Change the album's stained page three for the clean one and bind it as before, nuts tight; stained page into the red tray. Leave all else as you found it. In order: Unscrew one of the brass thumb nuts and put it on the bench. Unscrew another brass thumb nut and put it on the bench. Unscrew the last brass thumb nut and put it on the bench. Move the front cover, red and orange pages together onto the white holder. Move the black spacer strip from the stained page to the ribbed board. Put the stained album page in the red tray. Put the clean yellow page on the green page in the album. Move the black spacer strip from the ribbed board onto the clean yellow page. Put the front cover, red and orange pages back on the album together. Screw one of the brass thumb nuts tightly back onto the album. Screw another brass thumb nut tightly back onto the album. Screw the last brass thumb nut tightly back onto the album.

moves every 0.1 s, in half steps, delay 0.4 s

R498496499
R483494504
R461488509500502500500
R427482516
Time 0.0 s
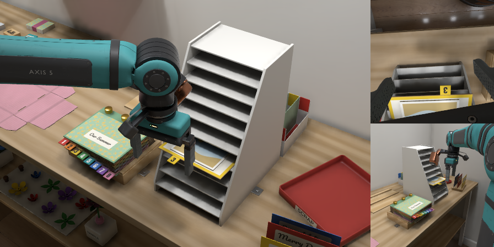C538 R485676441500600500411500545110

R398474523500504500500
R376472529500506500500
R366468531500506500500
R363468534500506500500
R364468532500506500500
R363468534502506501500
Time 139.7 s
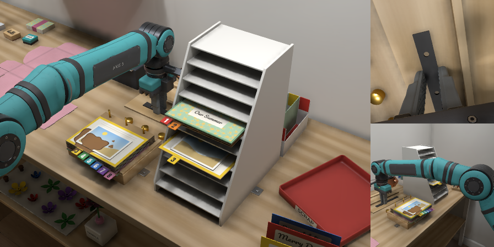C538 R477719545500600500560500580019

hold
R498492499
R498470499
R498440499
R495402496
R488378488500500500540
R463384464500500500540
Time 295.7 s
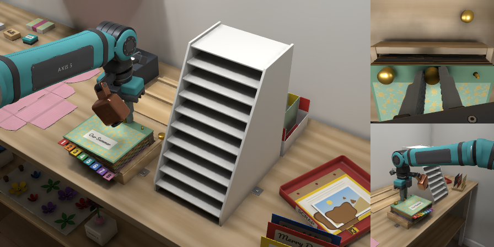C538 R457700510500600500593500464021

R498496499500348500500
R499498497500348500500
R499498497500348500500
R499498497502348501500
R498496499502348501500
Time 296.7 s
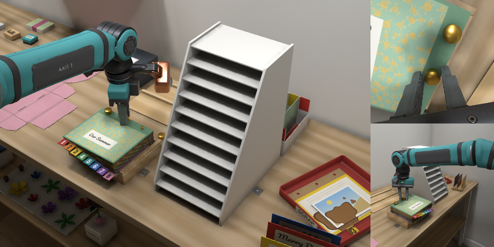C538 R457701510500600500493500600026

R498496499502348501500
R498496499502348501500
R500498500502348501500
R500498500500348500500
R498498499500348500500
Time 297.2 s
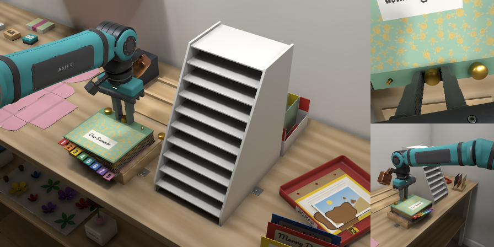C538 R457701510500600499410501544026

R498498499500348500500
R499496497499348502500
R499496497500350500500
R499498497498350499500
R498498499500348500500
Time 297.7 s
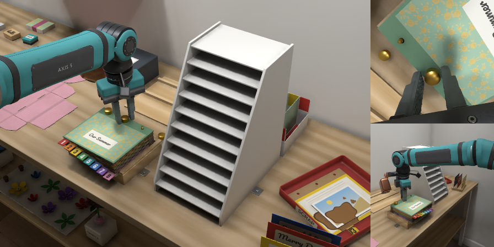C538 R457701510501600500417501444026

R498498499498348499500
R498498499500362500500
R498496499500440500500
R498496499500532500474
R498496499498606499500
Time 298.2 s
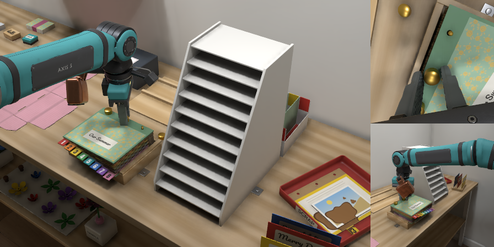C538 R457701510500600500506500400026

R498498499498640499500
R498498499500650500500
R499498497500652500500
R499498497500654500500
R499498497500652500500
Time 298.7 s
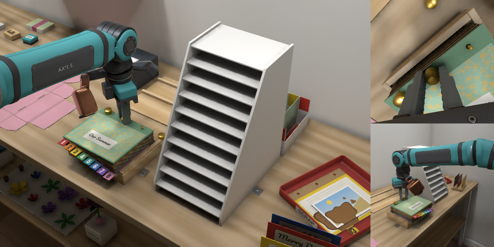C538 R457700510500600500527500404020

R499498497500652500500
R499498497501652498500
R499498497501652498500
R499498497500652500500
R498498499500652500500
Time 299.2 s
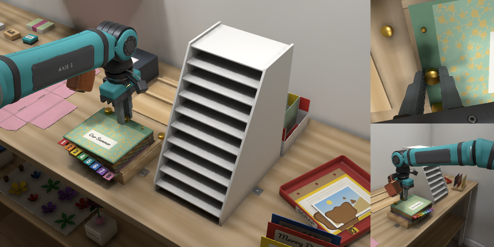C538 R457700510500600500430500429020

R498498499500654500500
R498498499500654500500
R498498499499646497500
R498498499501606498500
R498498499501562498500
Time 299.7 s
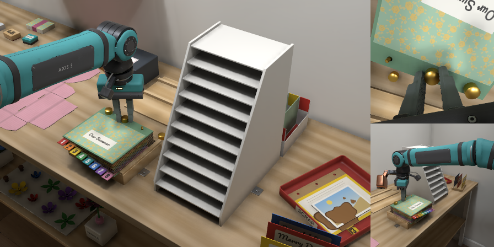C538 R457701510500600500401500513020

R498498499500526500500
hold
hold
hold
R498496499500522500500
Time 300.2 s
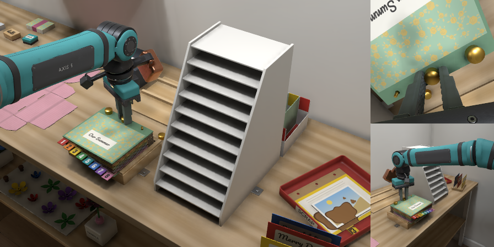C538 R457701510500600500446500584020

R498496499500542500500
R498496499500542500500
hold
hold
hold
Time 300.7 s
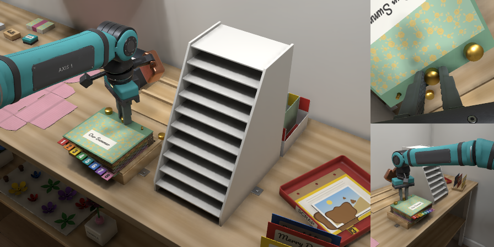C538 R457701510500600500450500586020

hold
R498498499501546498500
R498498499501584498500
R498498499500584500500
R498498499500554500500
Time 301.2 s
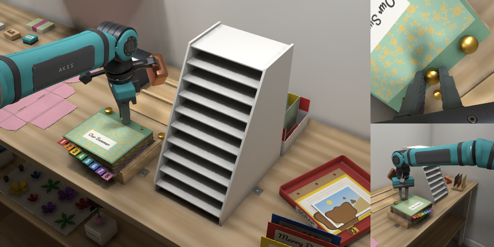C538 R457701510500600500466500594020

hold
hold
hold
hold
R498496499500502500511
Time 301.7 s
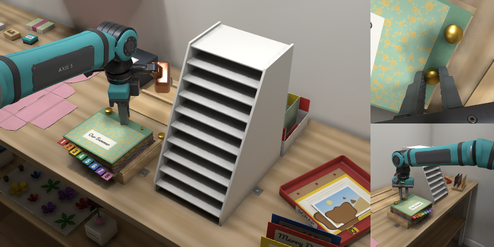C538 R457701510500600500504500600020

hold
hold
R498498499
R500486500500498500500
R504462500500494500500
R518452504500484500500
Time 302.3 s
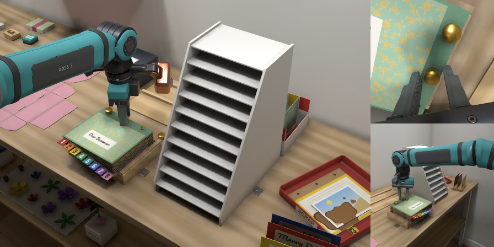C538 R457701510500600500506500600031

R534458506500470500500
R552478512500458500510
R559492515500450500500
R563498516500448500500
R561498516500446500500
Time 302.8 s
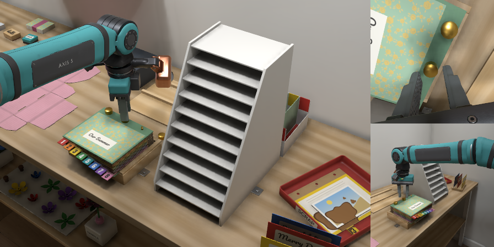C538 R458696510500600500502500600031

R561502516500448500500
R560510513500448500500
R552530512502450501500
R542560509502450501500
R527576507503458499500
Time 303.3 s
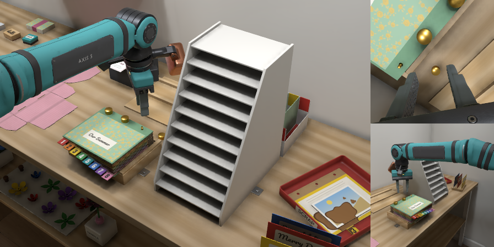C538 R471694514500600499465500594041

R514576504501470498500
R504556500501482498500
hold
R498512499500496500500
R498502499
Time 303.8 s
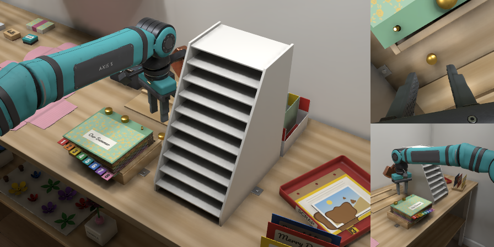C538 R480705516500600500437500578041

hold
hold
R498512499500500500493
R498528499
R498546499
